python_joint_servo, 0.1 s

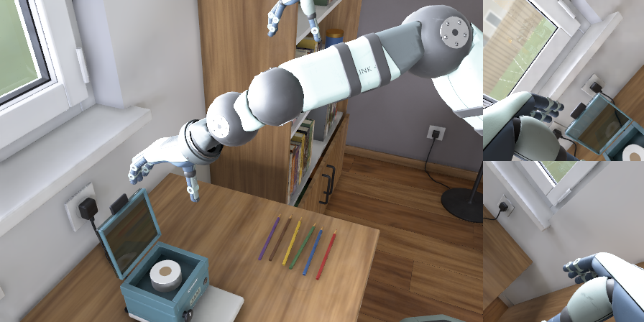R joints 150 -11 42 57 54 -46 -16, 570 6 1222, 0 0 -100, 100 0 0, 81, tips 13 -10 103, 18 89 104, 3 90 105, -11 90 102. L joints 132 2 -50 71 -50 -5 12, 646 395 1081, 19 0 -98, -98 0 -19, 81, tips 13 10 103, 18 -89 104, 3 -90 105, -11 -90 102. Torso joints 701. Camera 304 838 1498, 35 -75 -56, -91 -42 -2
right.servo_j([2.622, -0.200, 0.741, 0.999, 0.945, -0.803, -0.279])
right.gripper.move(0.081)
right.move_thumb(0.013, -0.010, 0.103)
right.move_index(0.018, 0.089, 0.104)
right.move_middle(0.003, 0.090, 0.105)
right.move_ring(-0.011, 0.090, 0.102)
left.servo_j([2.301, 0.042, -0.879, 1.247, -0.877, -0.096, 0.203])
left.gripper.move(0.081)
left.move_thumb(0.013, 0.010, 0.103)
left.move_index(0.018, -0.089, 0.104)
left.move_middle(0.003, -0.090, 0.105)
left.move_ring(-0.011, -0.090, 0.102)
torso.move(0.701)

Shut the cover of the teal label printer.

right.servo_j([2.623, -0.200, 0.741, 0.999, 0.945, -0.804, -0.279])
left.servo_j([2.159, 0.112, -0.791, 1.000, -0.780, -0.116, 0.285])
